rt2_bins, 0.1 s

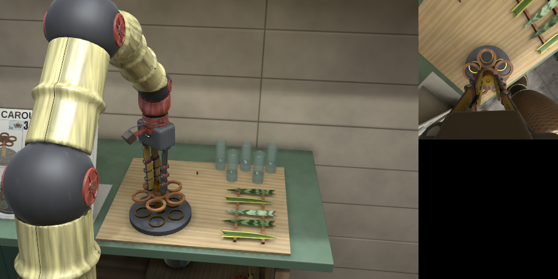R 526 -234 979, -1 1 -100, -88 -48 1, 26. Camera -454 -66 1665, 83 -26 -49, -29 -96 1

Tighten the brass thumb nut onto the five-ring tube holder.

0 128 128 128 129 128 129 174
